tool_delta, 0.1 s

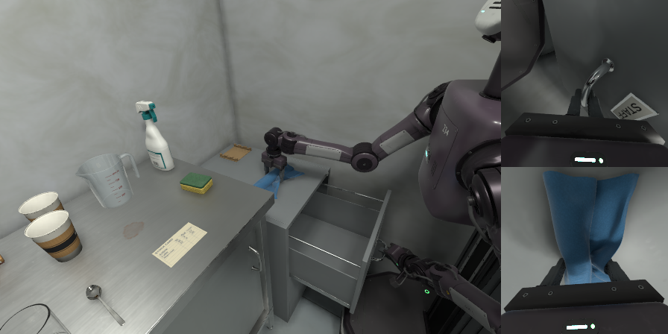R 50 665 937, -4 100 3, 74 4 -67, 72. L 465 875 645, -15 58 80, -58 -71 40, 12. Base. Camera 1401, -5 54 84, 100 9 0

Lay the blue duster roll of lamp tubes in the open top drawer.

R500508475505500500504 L501499500501499500488 B500500500
